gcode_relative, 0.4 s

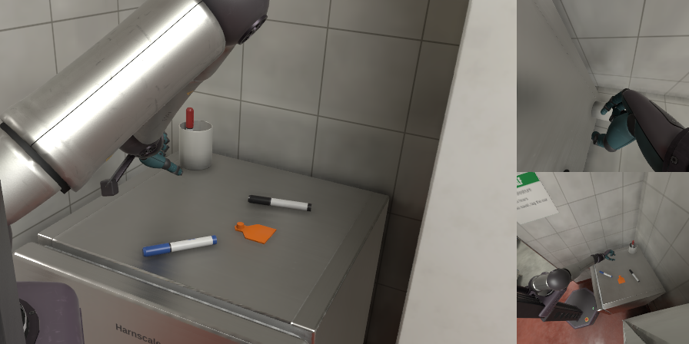R 586 -302 94, 34 -68 -65, 90 43 2, 23, tips 15 20 124, 15 73 126, 6 43 74, -10 40 66, -21 39 59. Camera -390 -108 543, 84 -34 -42, -34 -94 6

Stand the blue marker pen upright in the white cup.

G91 G1 X-89.8 Y36.0 Z-26.4 A7.9 B3.4 C-11.8 S23.7
